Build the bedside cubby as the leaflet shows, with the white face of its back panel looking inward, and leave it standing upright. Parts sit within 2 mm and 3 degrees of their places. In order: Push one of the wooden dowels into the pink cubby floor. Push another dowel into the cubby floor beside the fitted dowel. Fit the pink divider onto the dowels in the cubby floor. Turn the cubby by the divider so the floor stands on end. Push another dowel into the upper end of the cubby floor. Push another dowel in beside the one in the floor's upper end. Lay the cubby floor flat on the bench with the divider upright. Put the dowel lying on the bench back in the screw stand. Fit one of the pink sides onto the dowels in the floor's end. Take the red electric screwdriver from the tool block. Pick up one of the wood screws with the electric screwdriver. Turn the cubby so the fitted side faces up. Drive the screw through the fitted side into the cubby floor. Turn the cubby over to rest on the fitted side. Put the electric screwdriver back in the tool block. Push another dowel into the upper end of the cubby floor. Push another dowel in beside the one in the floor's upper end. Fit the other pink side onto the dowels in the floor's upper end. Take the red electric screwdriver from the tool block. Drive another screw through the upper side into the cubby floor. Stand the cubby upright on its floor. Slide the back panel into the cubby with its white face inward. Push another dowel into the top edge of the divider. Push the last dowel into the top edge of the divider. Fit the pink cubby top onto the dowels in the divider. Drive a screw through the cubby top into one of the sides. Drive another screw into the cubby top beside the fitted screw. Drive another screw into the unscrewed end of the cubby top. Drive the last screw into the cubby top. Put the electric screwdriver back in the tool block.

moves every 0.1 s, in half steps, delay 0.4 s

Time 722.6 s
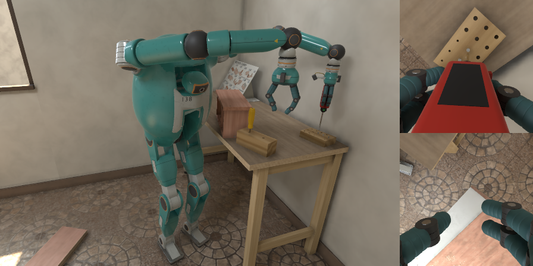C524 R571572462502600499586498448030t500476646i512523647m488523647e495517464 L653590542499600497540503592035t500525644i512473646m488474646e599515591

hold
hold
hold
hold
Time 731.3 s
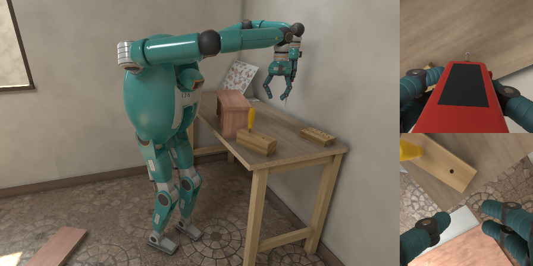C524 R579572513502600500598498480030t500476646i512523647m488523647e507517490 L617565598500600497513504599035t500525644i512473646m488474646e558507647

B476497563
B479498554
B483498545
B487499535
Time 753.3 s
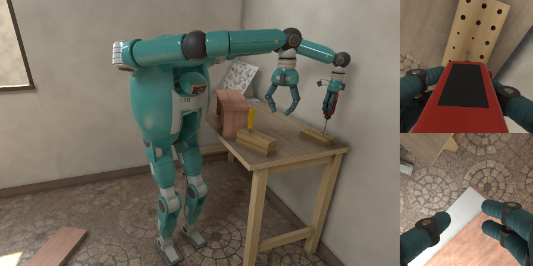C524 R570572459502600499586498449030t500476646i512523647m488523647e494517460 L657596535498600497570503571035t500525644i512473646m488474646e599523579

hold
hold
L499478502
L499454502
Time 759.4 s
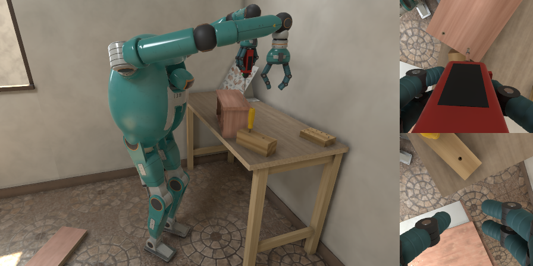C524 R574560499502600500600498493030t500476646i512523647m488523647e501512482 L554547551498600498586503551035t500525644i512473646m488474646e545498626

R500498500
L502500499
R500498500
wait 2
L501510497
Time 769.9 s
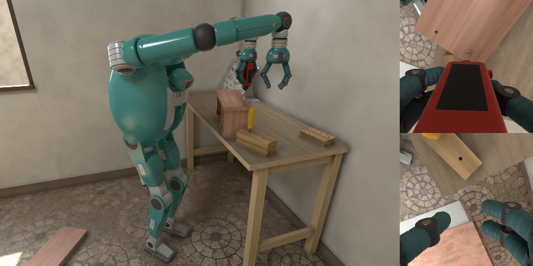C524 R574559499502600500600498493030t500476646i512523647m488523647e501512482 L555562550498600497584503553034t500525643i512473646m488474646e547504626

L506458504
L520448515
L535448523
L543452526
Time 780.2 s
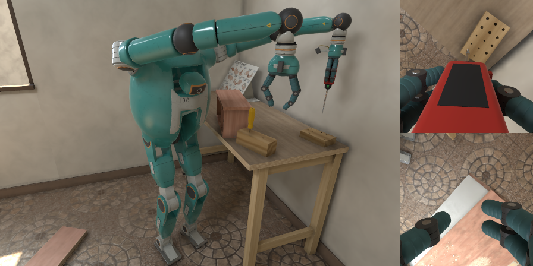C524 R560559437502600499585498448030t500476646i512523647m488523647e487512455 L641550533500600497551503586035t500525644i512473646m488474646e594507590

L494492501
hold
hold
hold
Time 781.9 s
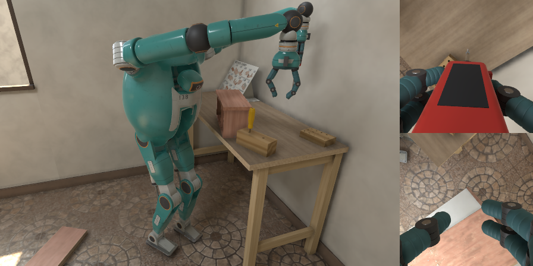C524 R573559474502600500596498472030t500476646i512523647m488523647e499512475 L619543587500600496527503596035t500525644i512473646m488474646e559505639

B491499524
hold
hold
hold
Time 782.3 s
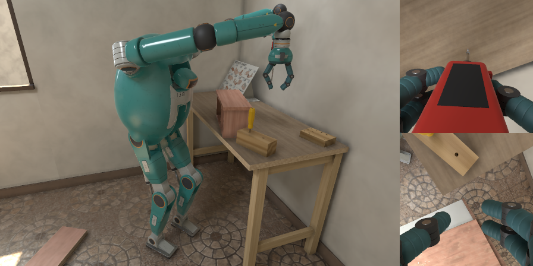C524 R576559501502600500599498489030t500476646i512523647m488523647e503512487 L601543620501600496510504599035t500525644i512473646m488474646e536505658

hold
hold
hold
hold
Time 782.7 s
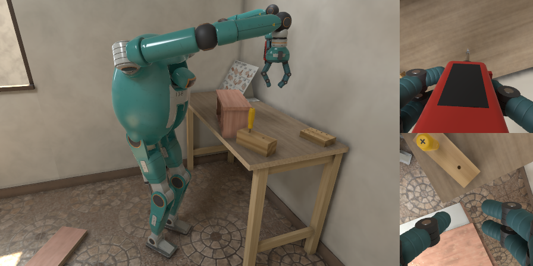C524 R576559504502600500600498492030t500476646i512523647m488523647e503512488 L599543624501600496508503600035t500525644i512473646m488474646e534505660

hold
hold
hold
L478500473500514500500
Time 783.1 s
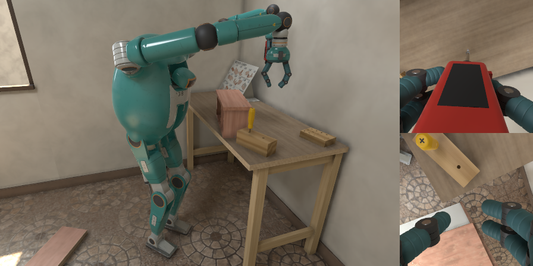C524 R576559505502600500600498492030t500476646i512523647m488523647e503512488 L599543625501600497508503600035t500525644i512473646m488474646e534505660

L456502444499528498500
L440504425499538498500
L431504416498544501500
L430504412499546503500
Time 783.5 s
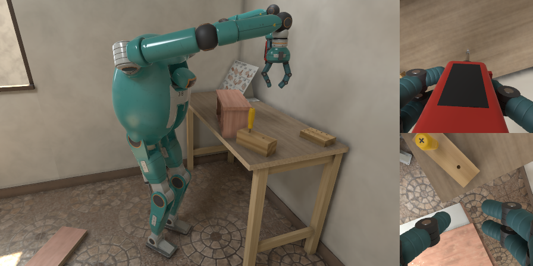C524 R576559505502600500600498492030t500476646i512523647m488523647e503512488 L598543624501600497509503600035t500525644i512473646m488474646e534505660

L429504410499546503500
L429502410500544500500
L430502412500544500500e519486471
L429502410499546503500
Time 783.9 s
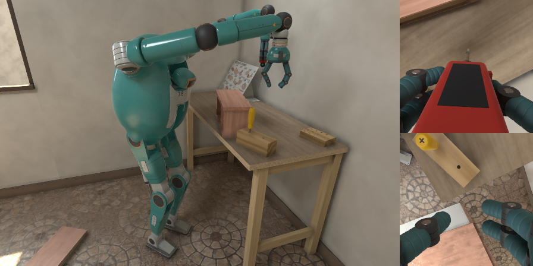C524 R576559505502600500600498492030t500476646i512523647m488523647e503512488 L585544607500600496538503592035t500525644i512473646m488474646e534505660

L427502411499546503500
L428502413499546503500
L429502415500546500500
L430502417500544500500
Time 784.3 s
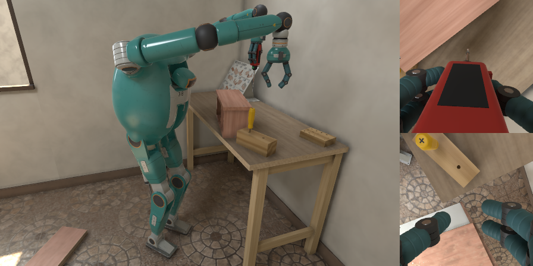C524 R576559505502600500600498492030t500476646i512523647m488523647e503512488 L567545585499600497570503571035t500525644i512473646m488474646e538503654

L430502418498542501500
L439502427498538501500e522486431
L449502438500532500500
L459500453500524500500
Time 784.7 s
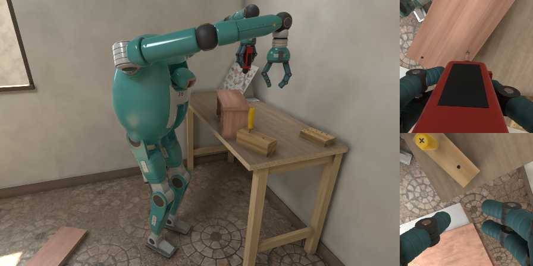C524 R576559505502600500600498492030t500476646i512523647m488523647e503512488 L551546566498600498590503543035t500525644i512473646m488474646e545501641

L470500466498518501500
L485500483498510501500
L496498496
L500498500
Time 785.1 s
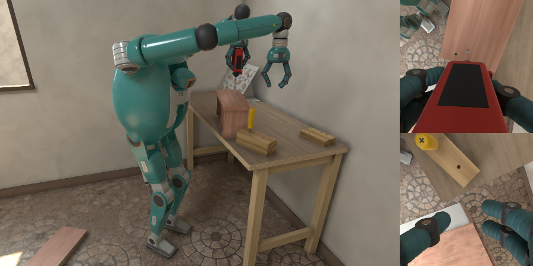C524 R576559505502600500600498492030t500476646i512523647m488523647e503512488 L540547553498600499598503521035t500525644i512473646m488474646e550499627

hold
hold
hold
L500512500501500502500
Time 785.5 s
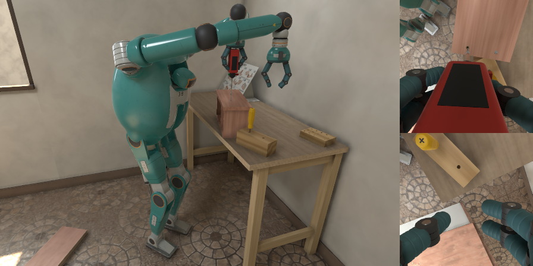C524 R576559505502600500600498492030t500476646i512523647m488523647e503512488 L537547550497600498599503515035t500525644i512473646m488474646e550499624

L499524498
L499518498
hold
L500498500
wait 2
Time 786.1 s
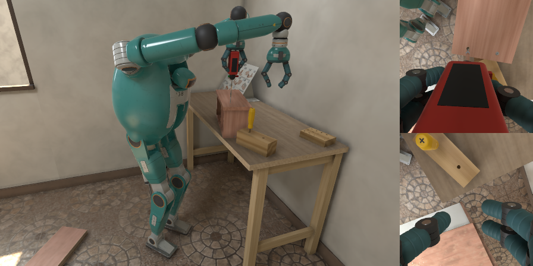C524 R576559505502600500600498492030t500476646i512523647m488523647e503512488 L537551550496600499599504515035t500525644i512473646m488474646e551500624

hold
L502498499
hold
L502502499
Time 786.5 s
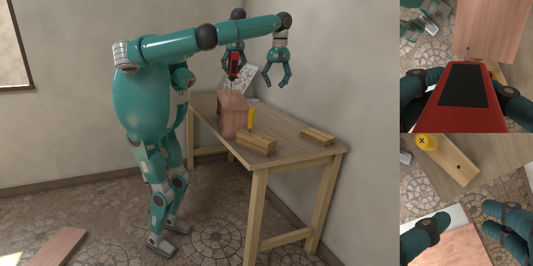C524 R576559505502600500600498492030t500476646i512523647m488523647e503512488 L537551550496600499599504515035t500525644i512473646m488474646e551500624

L500508500
L500510500
L500508500
L500508500
L498510501
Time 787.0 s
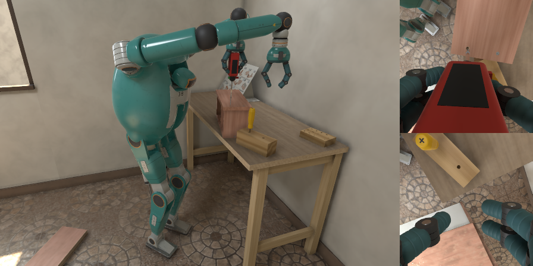C524 R576559505502600500600498492030t500476646i512523647m488523647e503512488 L538552550496600499599504515035t500525644i512473646m488474646e551501624

L498510501
L500508500
L500508500
L500510500
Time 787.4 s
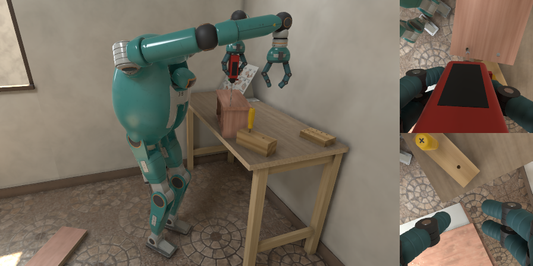C524 R576559505502600500600498492030t500476646i512523647m488523647e503512488 L538554550496600499599504515035t500525644i512473646m488474646e552502624

L500510500
L500508500
L500506500
R500500500 L500498500
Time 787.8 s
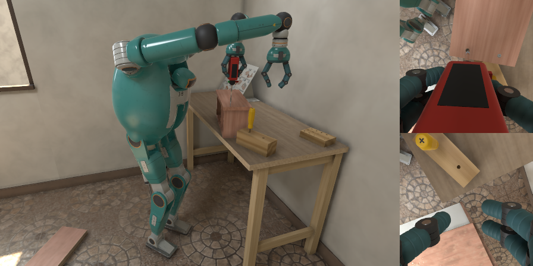C524 R576559505502600500600498492030t500476646i512523647m488523647e503512488 L538557550496600499599504515035t500525644i512473646m488474646e552503624

hold
hold
hold
hold
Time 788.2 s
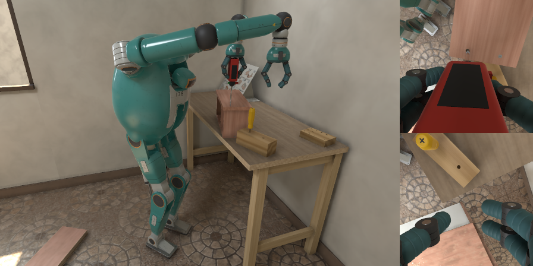C524 R576559505502600500600498492030t500476646i512523647m488523647e503512488 L538557550496600499599504515035t500525644i512473646m488474646e552503624

hold
hold
L500502500
L500508500
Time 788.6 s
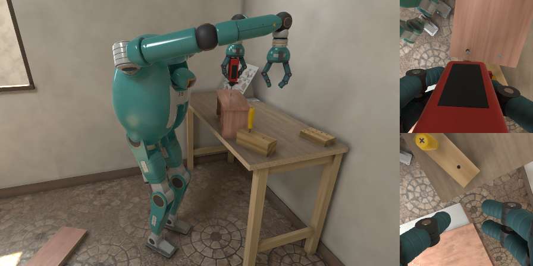C524 R576559505502600500600498492030t500476646i512523647m488523647e503512488 L538557550496600499599504515035t500525644i512473646m488474646e552503624

L501514502
L501520502
L501524502
L501526502
L501526502
L501526502
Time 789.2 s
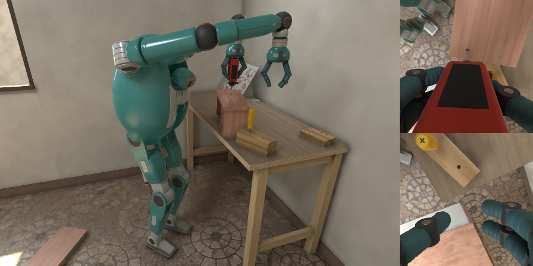C524 R576559505502600500600498492030t500476646i512523647m488523647e503512488 L538558550496600498599504515034t500525644i512473646m488474646e552503624

hold
L501526502
hold
hold
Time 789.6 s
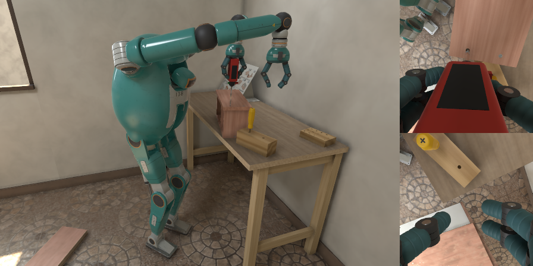C524 R576559505502600500600498492030t500476646i512523647m488523647e503512488 L538558549496600498599504515034t500525643i512473646m488474646e552504624

hold
L499526503
hold
L502526504
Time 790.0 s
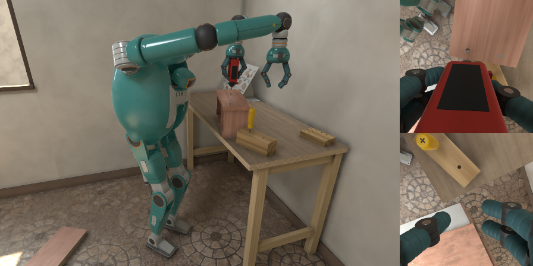C524 R576559505502600500600498492030t500476646i512523647m488523647e503512488 L538558549496600498599504515034t500525643i512473646m488474646e552504624

hold
L501526502
L501526502
L499526503
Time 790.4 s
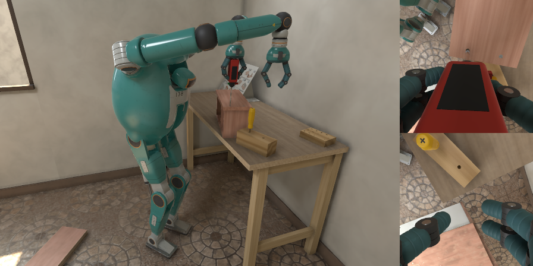C524 R576559505502600500600498492030t500476646i512523647m488523647e503512488 L538559549496600498599504515034t500525643i512473646m488474646e552504624

L500526504
L502526504
L501528502
hold
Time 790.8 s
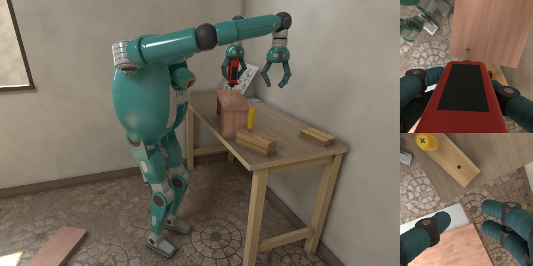C524 R576559505502600500600498492030t500476646i512523647m488523647e503512488 L538559549496600498599504516034t500525643i512473646m488474646e552504624

hold
L500528504
hold
hold
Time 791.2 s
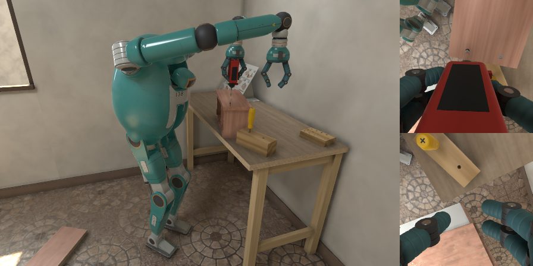C524 R576559505502600500600498492030t500476646i512523647m488523647e503512488 L538559549496600498599504516034t500525643i512473646m488474646e553504624

hold
L502528504
hold
L499528503
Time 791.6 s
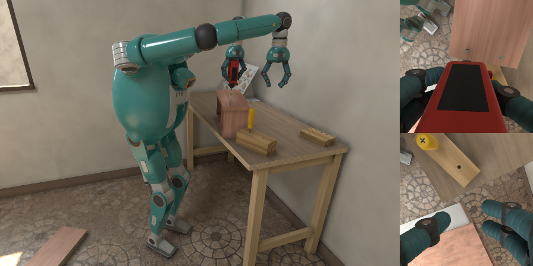C524 R576559505502600500600498492030t500476646i512523647m488523647e503512488 L538560549497600498599504516034t500525644i512473646m488474646e553504624

hold
L500528504
hold
L502528504
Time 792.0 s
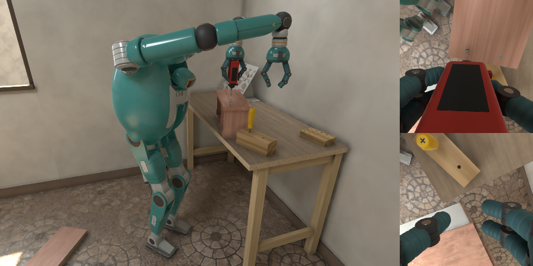C524 R576559505502600500600498492030t500476646i512523647m488523647e503512488 L538560549496600498599504516034t500525644i512473646m488474646e553505624

L501528502
L499528503
L500528504
L500528504
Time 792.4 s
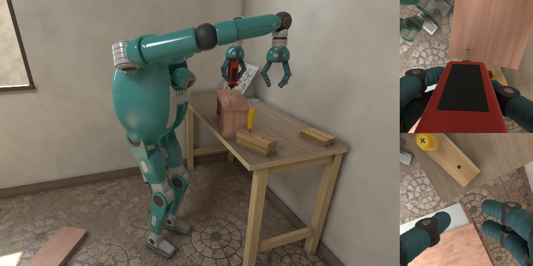C524 R576559505502600500600498492030t500476646i512523647m488523647e503512488 L538561549497600498599504516034t500525644i512473646m488474646e553505624

hold
L501528502
L501530502
hold
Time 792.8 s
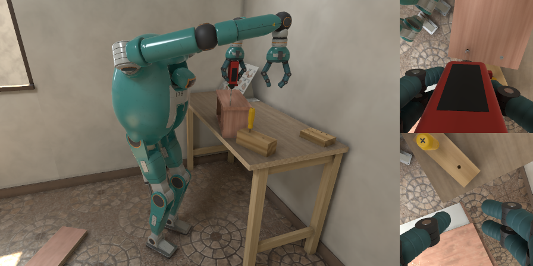C524 R576559505502600500600498492030t500476646i512523647m488523647e503512488 L538561549497600498599504516034t500525644i512473646m488474646e553505624

L500528504
L500528504
hold
L499528503
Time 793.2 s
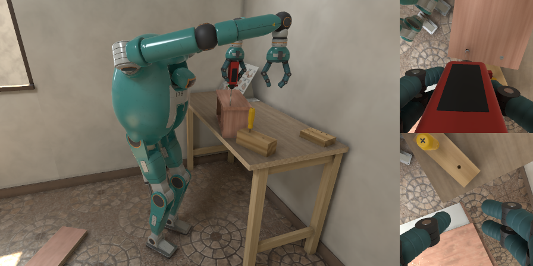C524 R576559505502600500600498492030t500476646i512523647m488523647e503512488 L538561549497600498599504516034t500525643i512473646m488474646e553505624

hold
L502528504
L502528504
L500528504
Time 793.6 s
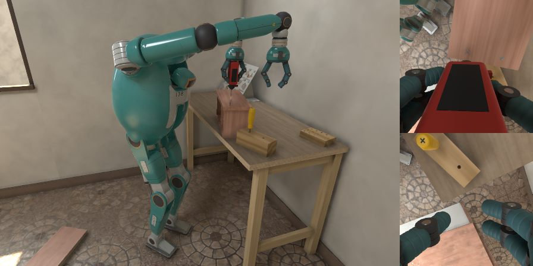C524 R576559505502600500600498492030t500476646i512523647m488523647e503512488 L538562549497600498599504516034t500525644i512473646m488474646e553505624

L499528503
L499528503
hold
L500528504
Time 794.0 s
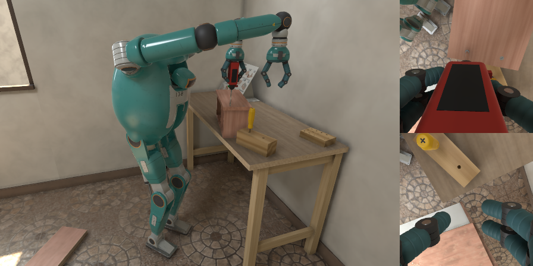C524 R576559505502600500600498492030t500476646i512523647m488523647e503512488 L538562549496600498599504516034t500525644i512473646m488474646e553505624

L502528504
L501528502
L499528503
L499528503
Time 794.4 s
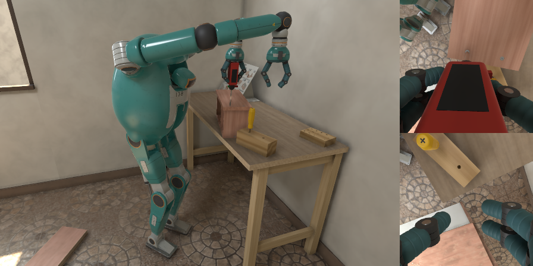C524 R576559505502600500600498492030t500476646i512523647m488523647e503512488 L538562549497600498599504517034t500525644i512473646m488474646e553506624

hold
L500528504
L500530504
hold
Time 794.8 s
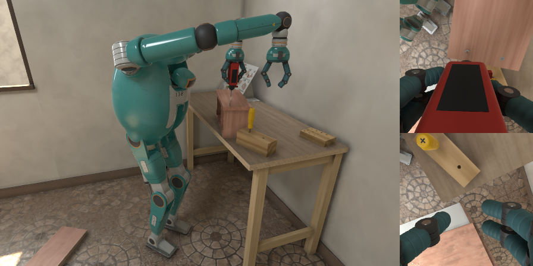C524 R576559505502600500600498492030t500476646i512523647m488523647e503512488 L538562549497600498599504517034t500525644i512473646m488474646e553506624

hold
R489502470
R472504436499500503500
R460504410
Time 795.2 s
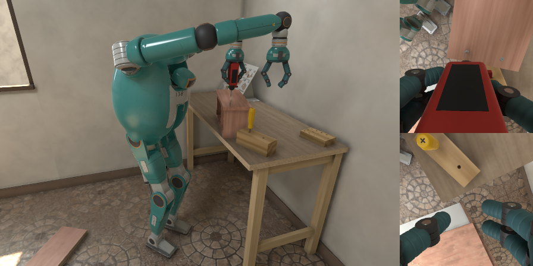C524 R576559505502600500600498492030t500476646i512523647m488523647e503512488 L538563549497600498598504517034t500525643i512473646m488474646e553506624

R455504404
R452502403e449496402 L499528503
R454504407501502502500e447496417
R459504418e453500432
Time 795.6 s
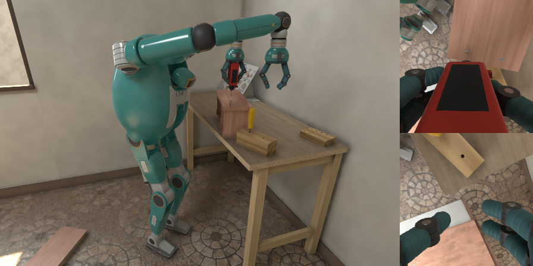C524 R569559490501600500600499491030t500476646i512523647m488523647e498512473 L538563549497600498598504517034t500525643i512473646m488474646e553506625

R465504430500500500500e457502445
R473504446
R482502460
R492504479500500500500
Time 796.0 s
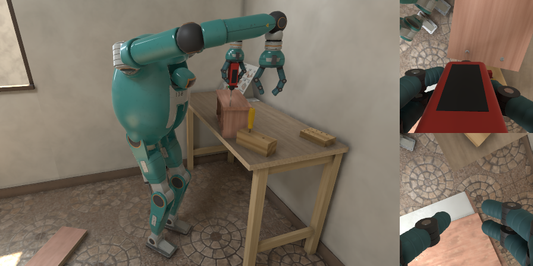C524 R559560471501600500600499491030t500476646i512523647m488523647e487512454 L538563549497600498598504517034t500525643i512473646m488474646e553506624

hold
hold
hold
hold
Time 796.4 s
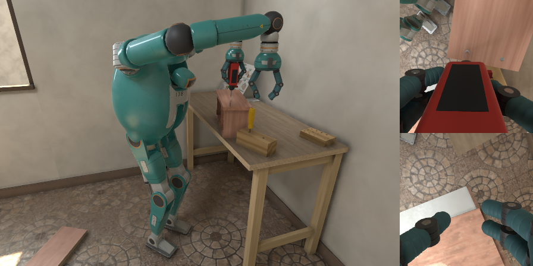C524 R555560464502600500600498491030t500476646i512523647m488523647e482512448 L538563549497600498598504517034t500525644i512473646m488474646e553506624

hold
R504502500
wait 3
L499508503
L501488502
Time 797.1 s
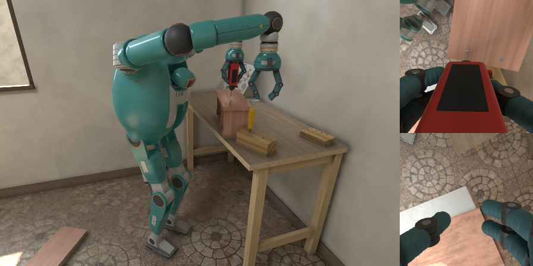C524 R555560464502600500600498491030t500476646i512523647m488523647e482512448 L538563549497600498598504517034t500525644i512473646m488474646e553506624

R503500501 L508474489500504500500
L513466473497498499500
L524490445495488503500
L540516420494482505500
L551534410496478504500
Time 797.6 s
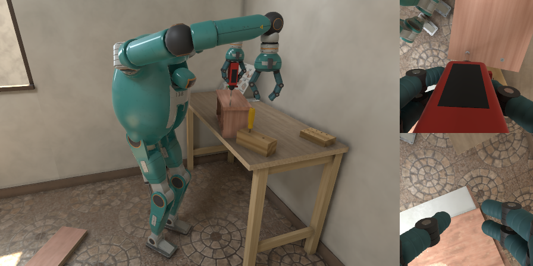C524 R556560464502600500600498491030t500476646i512523647m488523647e482512448 L539560549496600499599504516035t500525644i512473646m488474646e553505623

L554542411495478503500
L555548417496476502500
L559552426498476501500
L565556437502476499500
